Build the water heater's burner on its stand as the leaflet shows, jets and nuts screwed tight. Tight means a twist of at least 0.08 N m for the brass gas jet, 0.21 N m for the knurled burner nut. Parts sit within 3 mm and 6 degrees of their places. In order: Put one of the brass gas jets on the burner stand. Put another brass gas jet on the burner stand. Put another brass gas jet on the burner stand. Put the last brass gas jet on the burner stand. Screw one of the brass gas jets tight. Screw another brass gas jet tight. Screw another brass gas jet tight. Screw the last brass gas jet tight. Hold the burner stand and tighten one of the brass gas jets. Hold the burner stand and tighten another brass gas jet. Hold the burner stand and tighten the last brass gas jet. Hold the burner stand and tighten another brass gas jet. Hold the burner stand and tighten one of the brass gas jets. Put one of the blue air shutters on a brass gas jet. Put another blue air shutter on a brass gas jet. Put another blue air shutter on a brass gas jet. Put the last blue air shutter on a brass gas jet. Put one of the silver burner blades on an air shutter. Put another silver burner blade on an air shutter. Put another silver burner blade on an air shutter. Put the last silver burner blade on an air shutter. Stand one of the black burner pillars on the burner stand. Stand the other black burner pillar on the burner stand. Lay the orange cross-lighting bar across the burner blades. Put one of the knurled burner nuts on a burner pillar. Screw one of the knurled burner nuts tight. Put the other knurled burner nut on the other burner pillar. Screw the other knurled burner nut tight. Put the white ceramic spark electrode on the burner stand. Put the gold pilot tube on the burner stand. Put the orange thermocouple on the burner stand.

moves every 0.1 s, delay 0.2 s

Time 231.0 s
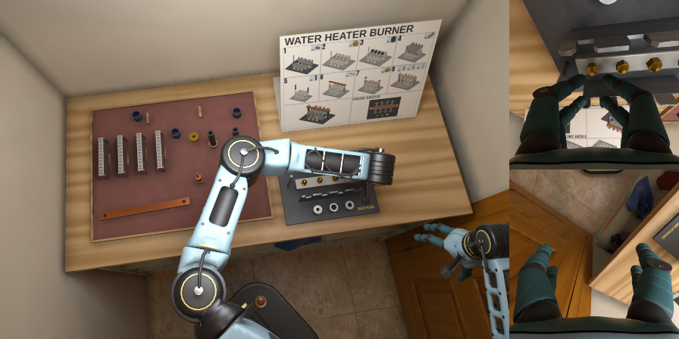C573 R615736270500600500432500573112t519434631i519566631m481566631r481434631e613692194 L566754330498594533400500494021t519519631i519481631m481481631r481518631e492691311

L499507498t500495500i500505500m500505500r500495500
L499505499501497500500i500501500
Lt500495500m500505500r500495500
Lt500495500m500505500r500495500
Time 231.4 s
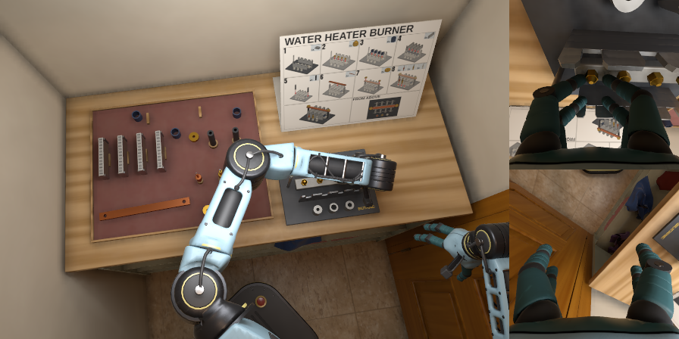C573 R615736270500600500431500573112t519434631i519566631m481566631r481434631e613692194 L566757329494593535402500482020t518518631i519481631m481482631r481518631e494692310

Lt500495500m500505500r500495500
Lt500495500m500505500r500495500
Lt500495500m500505500r500495500
Lt501500500m500505500r500495500
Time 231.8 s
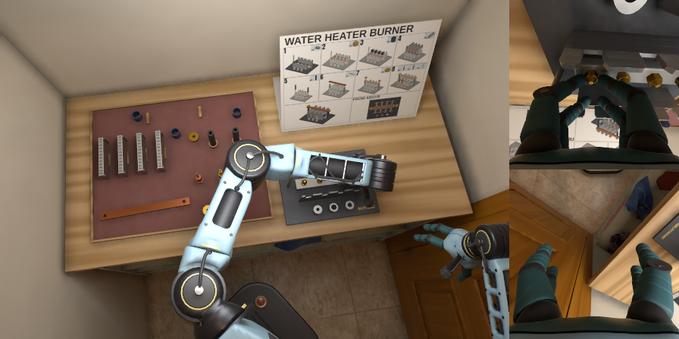C573 R614736270500600500431500573112t519434631i519566631m481566631r481434631e613692194 L566757329494593536402501481014t518512631i519481631m481488631r481512631e494692310

Lm500505500r500495500
Lt501491496i500514495m500511494r500488494
Lt500480489i500530485m500526482r500473482
Lt500471482i500542472m500537468r500463468
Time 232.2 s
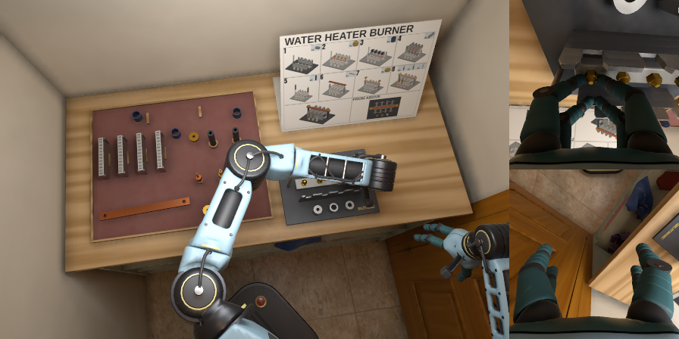C573 R614736270500600500431500573112t519434631i519566631m481566631r481434631e613692194 L566757329494593535402501481013t518511631i519481631m481493631r481507632e494692310

L500504500500501501500t500472482i500542472m500537468r500463468
L500504500498506501500i500541472
L501504500497510501500
L501504500496514500500
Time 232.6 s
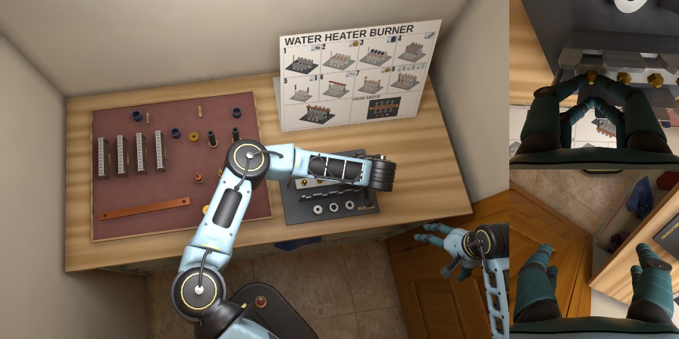C573 R614736270500600500431500573112t519434631i519566631m481566631r481434631e613692194 L566757329494593536402501482008t518508630i519484630m481495630r481505630e494692310

L501504500496515500500
L501504499496516500500
L502504499496516501500
L502504499496516501500
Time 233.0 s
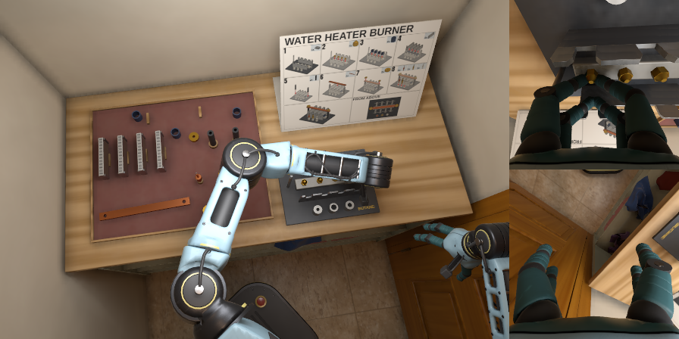C573 R614736270500600500431500573112t519434631i519566631m481566631r481434631e613692194 L566758330499594533400501496008t519508630i519484630m481495630r481505630e491692311

L502504499496515501500t500481490i500529485m500526482r500474482
L501504499498511501500t500495498i500507498m500507497r500493497
Lt500501500i500499500m500498500r500502500
Lt500503500i500497500m500497500r500503500
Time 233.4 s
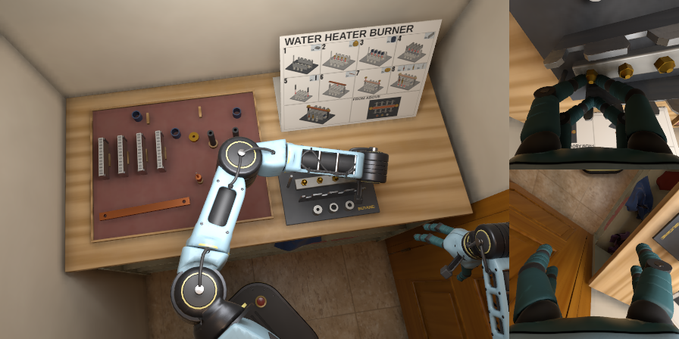C573 R614736270500600500432500573112t519434631i519566631m481566631r481434631e613692194 L567758330503596529400501510008t519508630i519484630m481495630r481505630e490692311

Lt500506500i500494500m500492500r500509500
Lt500508500i500492500m500490500r500513500
Lt500509501i500490501r500514500
Lt499509502i500490502m500491501r500515502
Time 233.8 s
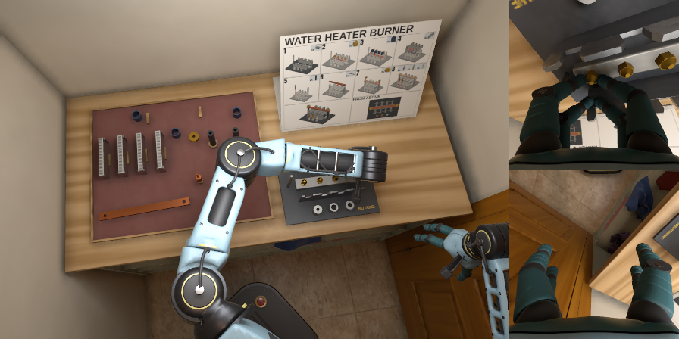C573 R615736270500600500432500573112t519434631i519566631m481566631r481434631e613692194 L567758330504596528401500515015t519512629i519481630m481490630r481509630e490692311

L499503500501498500500t499509502i500490502m500491501r500516503e502497500
L498502499503490500500t500505502i500499502m500492501r500511503
L497501499506481500500t500502501i500502501m500494501r500508503
L496501498508474501500t501500501m500497501r500505503
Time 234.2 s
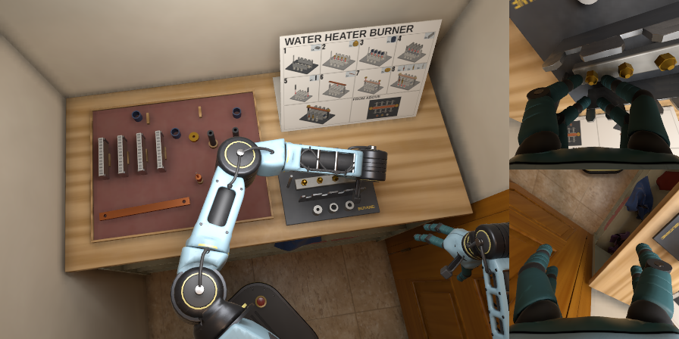C573 R615736270500600500431500573112t519434631i519566631m481566631r481434631e613692194 L567758330504596527401501513026t518518630i519476630m481486630r481513628e490692311

L496502498508474501500i500504501
L496503498506481501500i500504500
L498504498t500495499i500509498m500510497r500490497
Lt500484494i500524490m500526489r500475489
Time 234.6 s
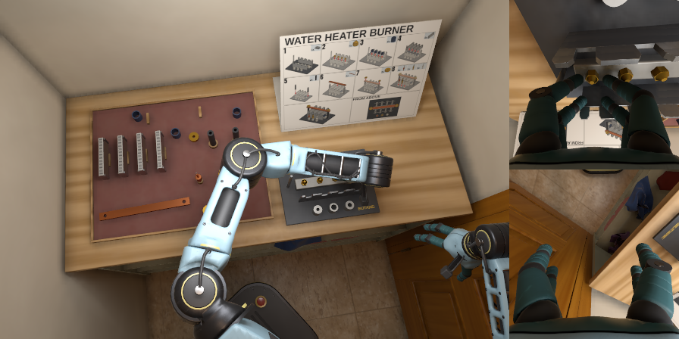C573 R615736270500600500432500573112t519434631i519566631m481566631r481434631e613692194 L566757330496594534401500487023t519519631i519479631m481481631r481519631e494692310

Lt500475487i500536478m500538476r500463476
Lt500476486i500538474m500533475r500467475
L498503500499501501500t500477487i500538474m500530477r500469477
L498503501498505501500r500470478
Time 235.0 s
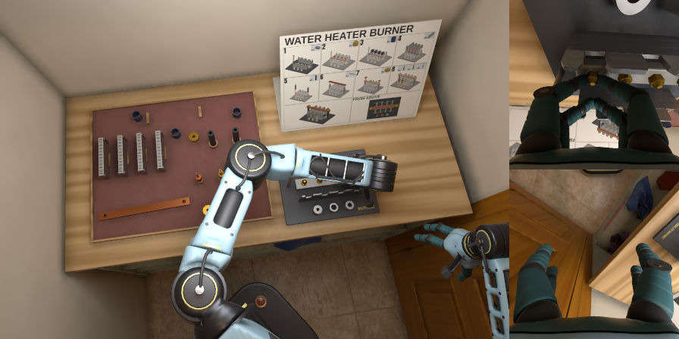C573 R615737270500600500432500573112t519434631i519566631m481566631r481434631e613692194 L566758329494593536402501481009t519510628i519485629m481495626r481505626e495692310

L499503501497510500500
L499503501497514500500
L500503501496516500500
L500503500496516501500
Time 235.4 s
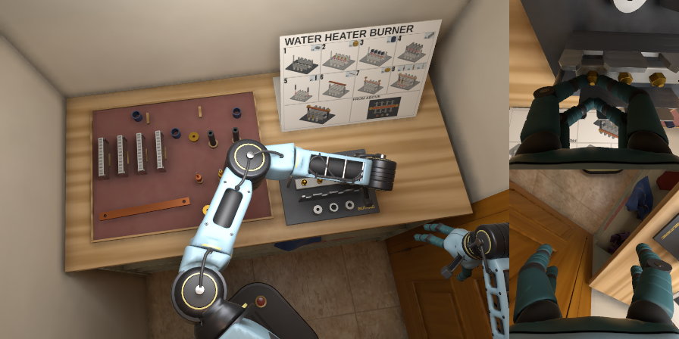C573 R615736270500600500432500573112t519434631i519566631m481566631r481434631e613692194 L566758330496594534401501487009t519510628i519485629m481495627r481505627e493692310

L500504499496516501500
L500504499496516501500
L500503499497515501500t500486493i500527486m500521487r500479487
L500503498497511501500t500497499i500507498m500505498r500495498
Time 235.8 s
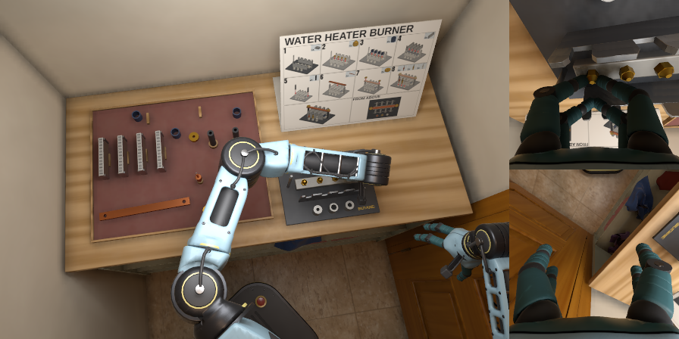C573 R615736270500600500431500573112t519434631i519566631m481566631r481434631e613692194 L567758330501595531400500502008t519510627i519485629m481495627r481505627e491692311

Lt500502500i500499500m500499500r500501500
Li500499500m500499500r500501500
hold
hold
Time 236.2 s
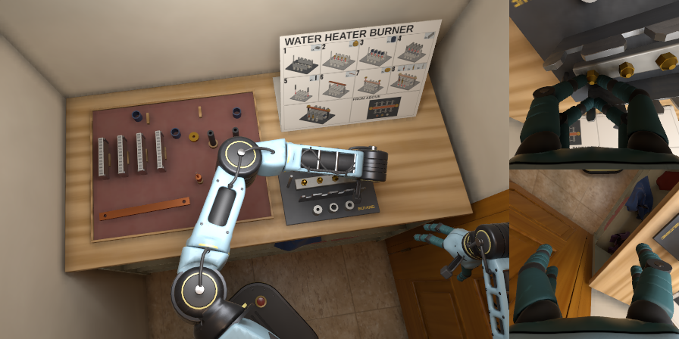C573 R615736270500600500432500573112t519434631i519566631m481566631r481434631e613692194 L568758330504596528401500514011t519511628i519484630m481494628r481506627e490692311

L498501499501499500500
L497496499502494500500
L497490499503489500500r500500499
L497483498504486500500e506492500
L498482498503488500500t500499500i500502499e506491500
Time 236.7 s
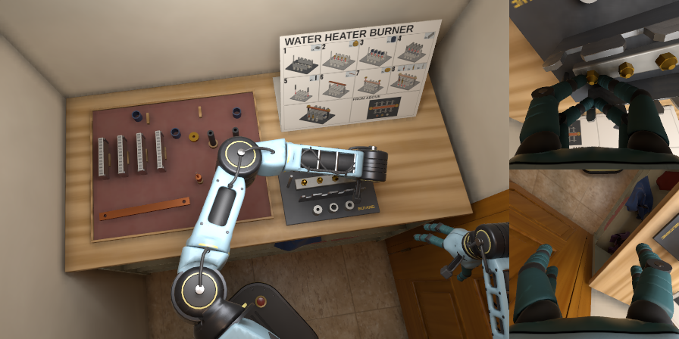C573 R615737270500600500431500573112t519434631i519566631m481566631r481434631e613692194 L567758330504596528401500513014t519512628i519482630m481493628r481507627e490692311

L498487498502492500500t500501501i500501500m500495501r500505501e505493500
L499494499501496500500t500504502m500492502r500508503e502496500
Lt500505502i500499501m500491502r500508503
Lt499505502i500499501m500493502r500507503
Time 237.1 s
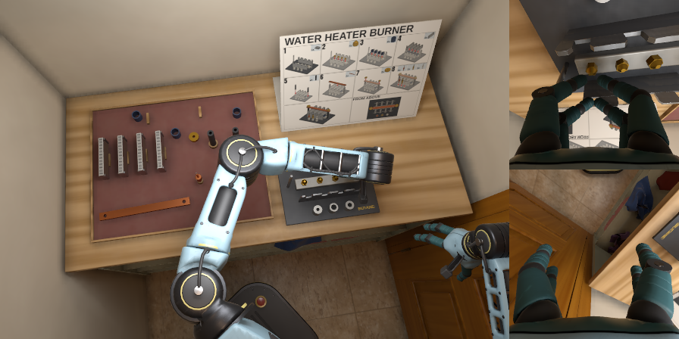C573 R615736270500600500431500573112t519434631i519566631m481566631r481434631e613692194 L567753330500595532400500500012t519512628i519483629m481492628r481508627e491690311

Li500499501m500496502
Lr500504502
L499505499501498500500
L499511499501495500500r500503501
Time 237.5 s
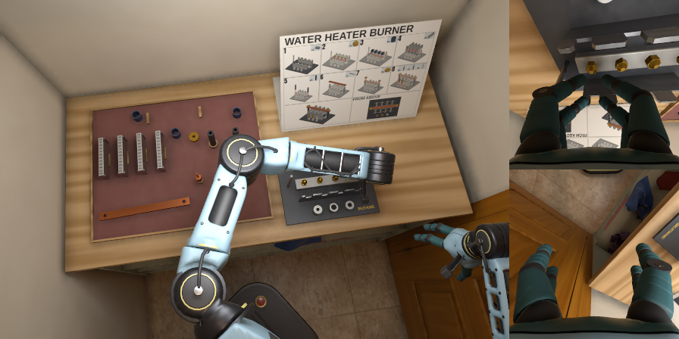C573 R615736270500600500432500573112t519434631i519566631m481566631r481434631e613692194 L567752330499595532400500498020t518518631i519482631m481483631r481516630e491689311

L498515498502490500500
L498516498504485500500r500502500
L498513498504486500500r500501500
L499509498t500499500i500501500m500502500r500498500
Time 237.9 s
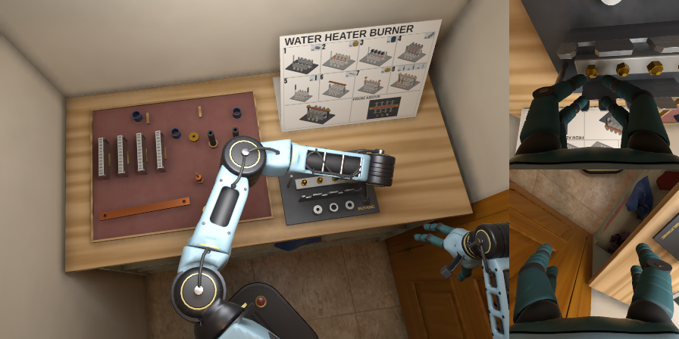C573 R615736270500600500432500573112t519434631i519566631m481566631r481434631e613692194 L566755330497594533400500492020t518518631i519482631m481482631r481518631e492690311

L499505499501496500500t500496500i500499500m500505500r500495500
L499504499r500495500
Lt500496500m500505500r500495500
Lt500496501m500505500r500495500
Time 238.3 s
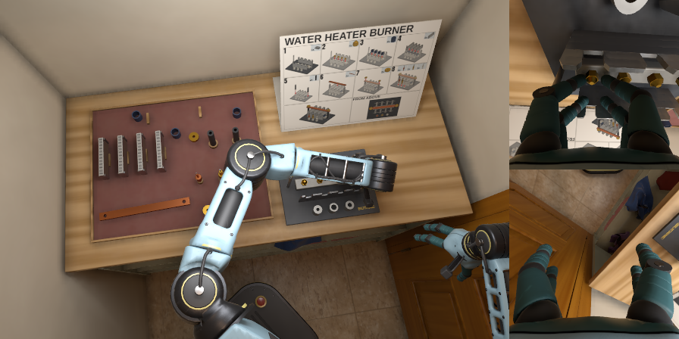C573 R614736270500600500431500573112t519434631i519566631m481566631r481434631e613692194 L566757329494593536402500481017t518515631i519481631m481486631r481515631e494692310

Lm500505500r500495500
Lt501496500m500505500r500495500
Lt501495500m500505500r500495500
Lt501494500m500505500r500495500
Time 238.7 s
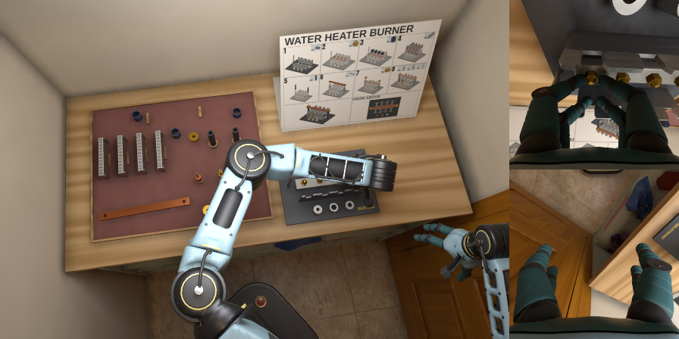C573 R614736270500600500431500573112t519434631i519566631m481566631r481434631e613692194 L566757329493593535402500481016t518512631i519480631m481491631r481510631e495692310

L500504500t501497500r500496500
Lt500492496i500513496m500512494r500487494
Lt500482489i500530485m500528481r500472481
Lt500473482i500542473m500538467r500461467
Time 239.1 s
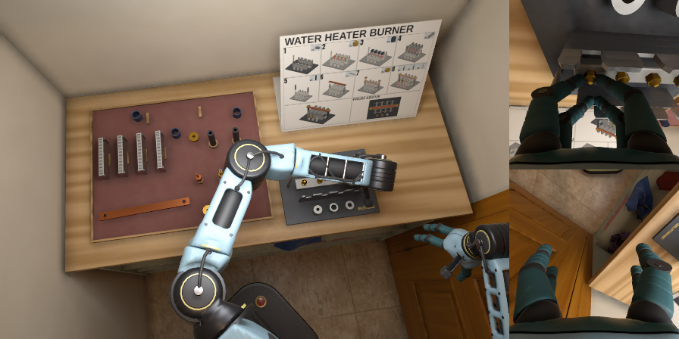C573 R614736270500600500431500573112t519434631i519566631m481566631r481434631e613692194 L566757329493593535402500481013t518510632i519480631m481494632r481507632e495692310

L500503500500503500500t501473482i500541473m500538466r500462466
L501503500498508500500
L502503500497512500500r500462467
L502503500496515500500
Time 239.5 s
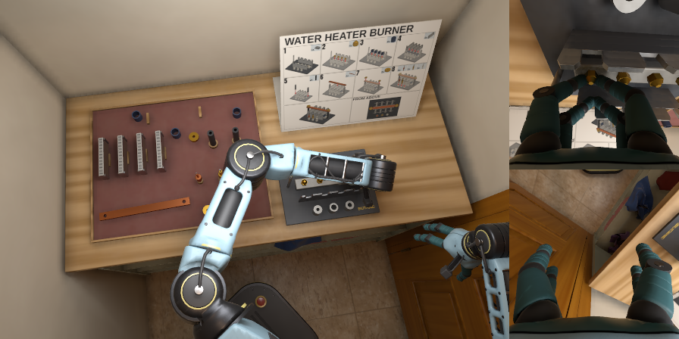C573 R614736270500600500431500573112t519434631i519566631m481566631r481434631e613692194 L566757330494593535401500484008t518508630i519484630m481496630r481505630e494692310

L502503499496516500500
L502503499496516500500
L502503499496516500500
L502503499496516500500t499476485i500537477m500535471r500465471
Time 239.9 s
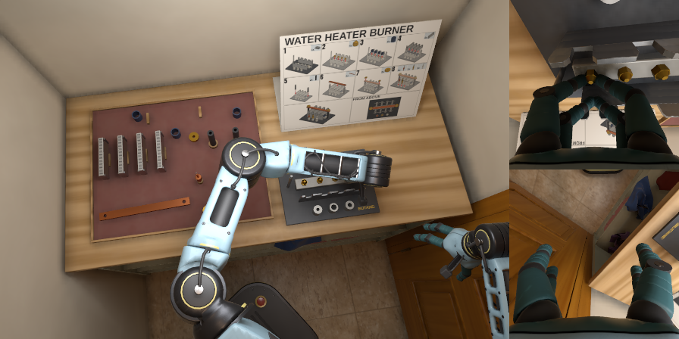C573 R614736270500600500431500573112t519434631i519566631m481566631r481434631e613692194 L566758330499595532400500498008t519508629i519484630m481496630r481505630e492692311

L502503499497513501500t499489495i500519492m500518490r500482490
Lt500501500i500499500m500499500r500501500
Lt500502500i500498500m500497500r500502500
Lt500504500i500496500m500496500r500504500
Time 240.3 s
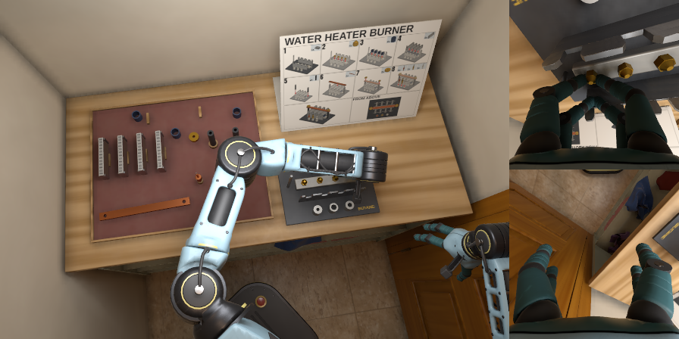C573 R614736270500600500432500573112t519434631i519566631m481566631r481434631e613692194 L567758330504596528401500513009t519509630i519483630m481495631r481506631e490692311

L500503499500501500500t500507501i500492501m500489500r500512500
Lt500509501i500490501r500514500
Lt499509501i500489501m500491500r500514500
Lt499509501i500489501m500491500r500515501
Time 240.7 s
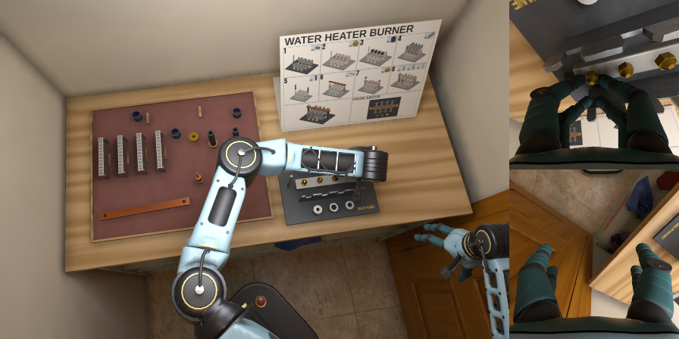C573 R615736270500600500432500573112t519434631i519566631m481566631r481434631e613692194 L567758330504596527401500515018t519514630i519479630m481489630r481511629e490692311

L499502499503494500500t499508502i500490502m500491501r500516502
L498501499505485500500t500503502i500500502m500492501r500511503
L497500498507477500500t500500501i500504501m500495501r500506503e513499497
L496501497508473501500i500504499m500502499r500501501
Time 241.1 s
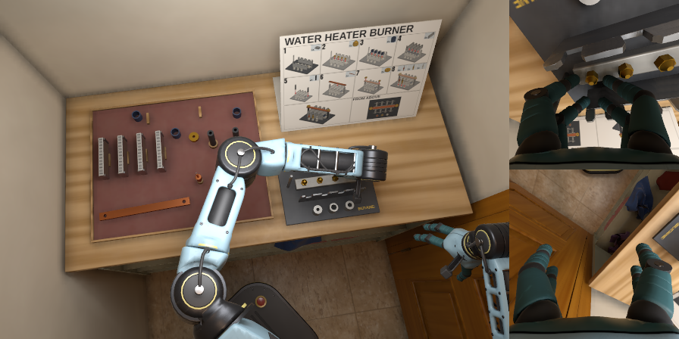C573 R615736270500600500432500573112t519434631i519566631m481566631r481434631e613692194 L567758330503596528400501508033t518520630i519471631m481483631r481516629e491692311

L496502497507477501500t501490497i500516495m500517494r500485496
L497503497t501482492i500528488m500532485r500472487
Lt501475487i500541478m500538475r500464477
Lt500480488i500542475r500471479
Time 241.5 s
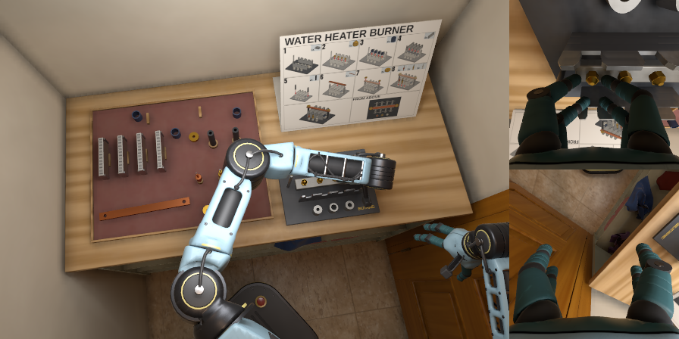C573 R615736270500600500432500573112t519434631i519566631m481566631r481434631e613692194 L567757329494594535401500483020t519511628i519476631m481495626r481507627e494692310

L498503502500499501500
Lt500482490
hold
Li500543475
Lr500472479
Lm500526478r500473479
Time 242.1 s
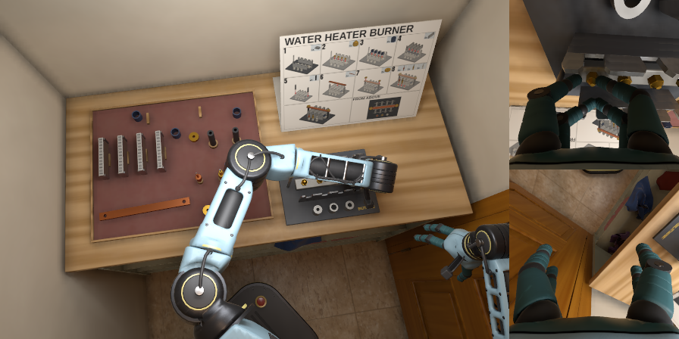C573 R615736270500600500432500573112t519434631i519566631m481566631r481434631e613692194 L566757329494593536402501482017t519509626i519475631m481497626r481507626e495692310

hold
Lm500525478r500474479
Lm500524479r500475480
Lm500523479r500476480
Lr500477480
Lm500522480
Lm500521481r500478482
Lm500520482r500479483
Lm500519483r500480484
Lm500518483r500481484
Lm500518484
hold
Lm500518486r500481487
Lr500481487
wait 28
L498503502499502501500
L499503502498507501500
L499503503497512501500
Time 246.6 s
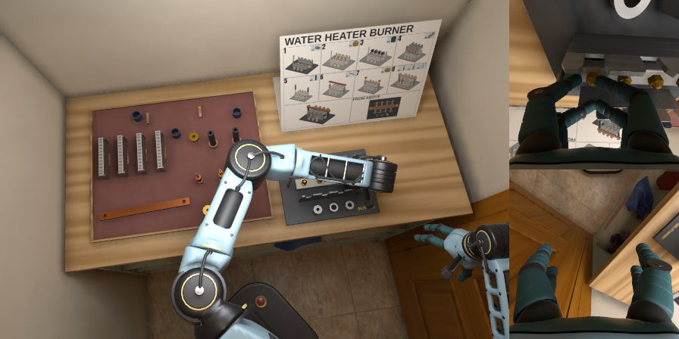C573 R615736270500600500432500573112t519434631i519566631m481566631r481434631e613692194 L566757329494593536402501482017t519509626i519475631m481497621r481507622e495692310

L499504502496514501500
L500504502496515500500
L500504501496516501500t499484492i500544474
L501505501496516501500i500530481m500519486r500480487
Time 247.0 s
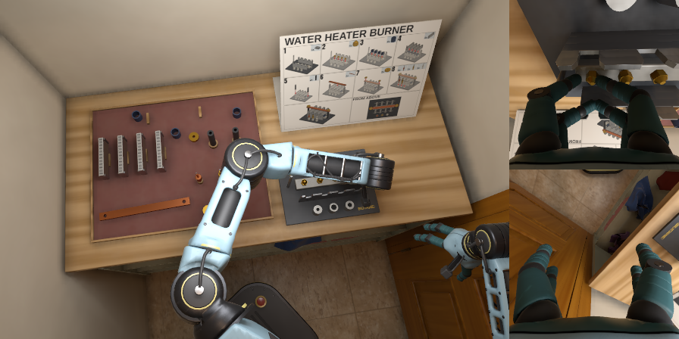C573 R615736270500600500431500573112t519434631i519566631m481566631r481434631e613692194 L567757329498594533400500493008t519506624i519482629m481497621r481507622e492692311

L500506502496516501500t500487493i500523486m500520487
L500506502497513501500t500492496i500516491m500515493r500485493
L500505501499508500500t499496499i500510496m500510498r500490498
L499501500502500500500t499500501i500505499m500506500r500494500
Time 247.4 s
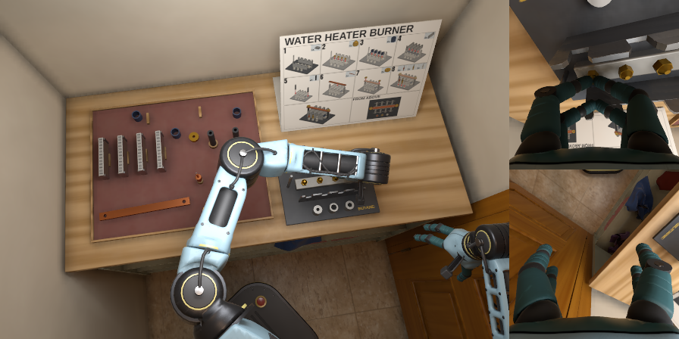C573 R615736270500600500431500573112t519434631i519566631m481566631r481434631e613692194 L567757330503596528401500510000t519506625i519490626m481497622r481507622e490692311

L498495500504492500500t499503503i500500501m500502501r500497501
L497489500505488500500t499506504i500495502m500499502r500500502
L497483499504487500500t500508504i500492503m500496503r500503503
L497484498503490500500m500491503r500504502e505492500
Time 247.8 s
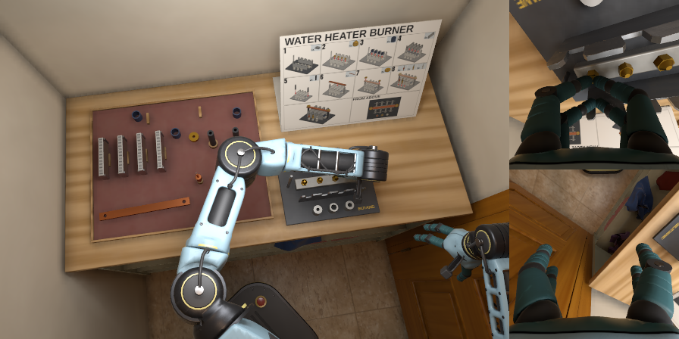C573 R615736270500600500432500573112t519434631i519566631m481566631r481434631e613692194 L567757330504596528401501511000t519506626i519490627m481496625r481509626e490692311

Lt500507502i500495503m500486504r500510503e504494500
L499496499r500508503
Lm500493502
Lr500502501
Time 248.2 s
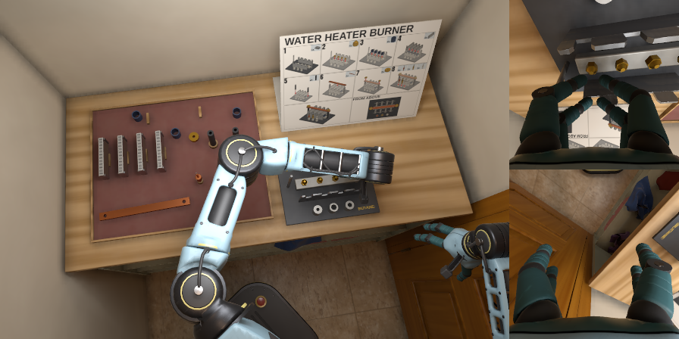C573 R615736270500600500431500573112t519434631i519566631m481566631r481434631e613692194 L567752330500595532400500498018t519516630i519482630m481486630r481515629e491689311

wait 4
L499501500
hold
Lr500502500
Lr500502501
hold
hold
L499507500501497500500
L499514500502493500500
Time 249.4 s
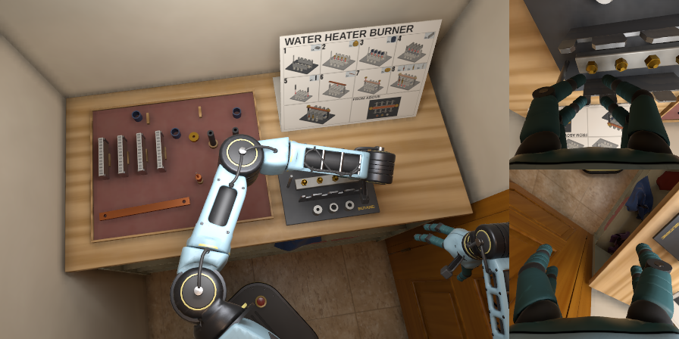C573 R615736270500600500432500573112t519434631i519566631m481566631r481434631e613692194 L567752330499595532400500498021t518518631i519481631m481481631r481518631e491689311

L498518500503488500500r500503501
L498517499504484500500
L498512499503487500500
L498508498t500496500i500504500m500505500r500495500
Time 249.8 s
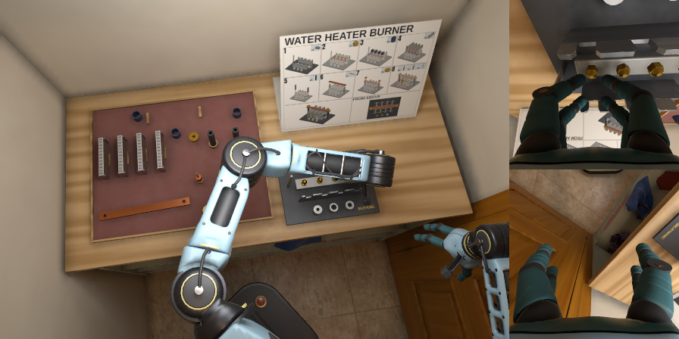C573 R615736270500600500431500573112t519434631i519566631m481566631r481434631e613692194 L566756330496594534401500487021t518518631i519481631m481481631r481519632e493691310

Li500499500r500493499
Lt500496500m500505500r500493499
Lt500496500i500499500m500505500r500494499
Lt500496500m500505500r500495500
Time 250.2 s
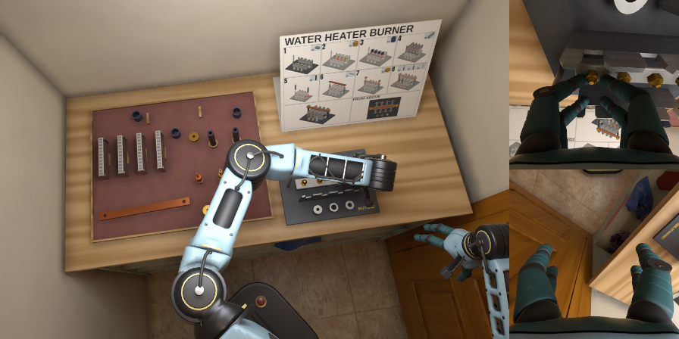C573 R615736270500600500432500573112t519434631i519566631m481566631r481434631e613692194 L566757329494593535402501481017t518515631i519482631m481485631r481515631e494692310

L500504501t500496500m500505500r500495500
Lt500496500m500505500r500495500
Lt500496500m500505500r500495500
Lt500501500m500503500r500497500
